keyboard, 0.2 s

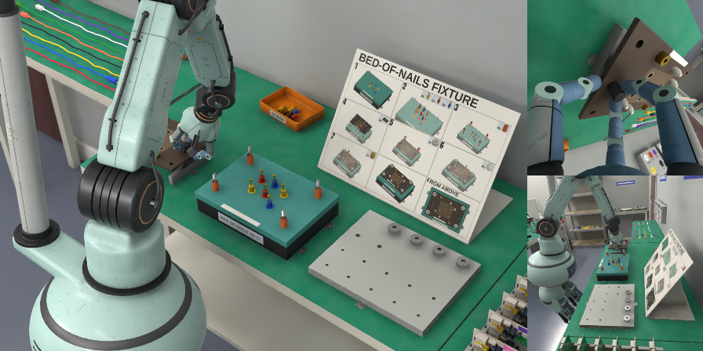R -241 1202 1561, -38 87 32, -67 -49 56, 21, tips 0 -28 145, 13 9 145, -10 7 146. Base. Camera 2081, -3 64 77, 100 5 0

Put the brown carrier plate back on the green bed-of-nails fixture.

> r2 x1
